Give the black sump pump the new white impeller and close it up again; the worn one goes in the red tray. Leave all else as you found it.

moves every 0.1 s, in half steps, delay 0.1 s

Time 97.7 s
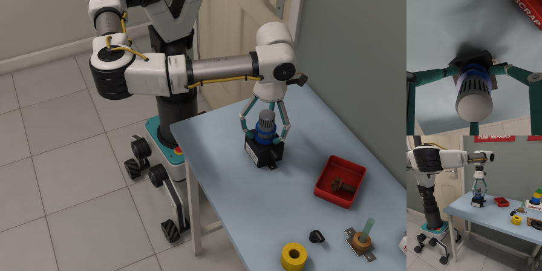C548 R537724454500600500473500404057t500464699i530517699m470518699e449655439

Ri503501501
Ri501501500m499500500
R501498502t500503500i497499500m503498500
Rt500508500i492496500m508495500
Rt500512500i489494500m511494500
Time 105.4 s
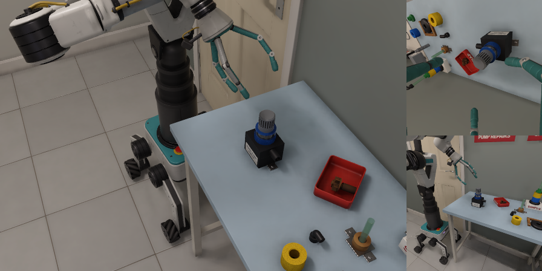C548 R525686462554573459525532591126t500430700i560534700m440535700e413633443

hold
hold
hold
hold
hold
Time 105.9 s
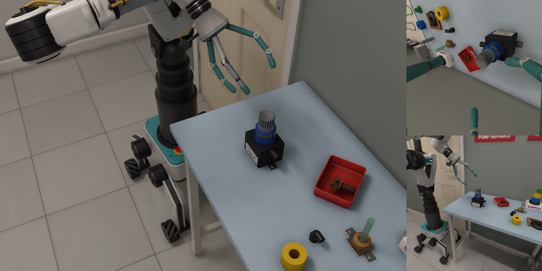C548 R525685463557570458521537590126t500430700i560534700m440535700e412633443

hold
hold
hold
hold
hold
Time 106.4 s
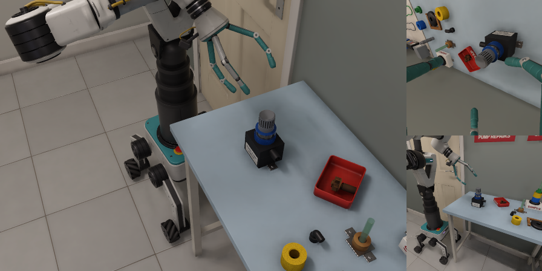C548 R525685463557571458521537590126t500430700i560534700m440535700e412632443

done
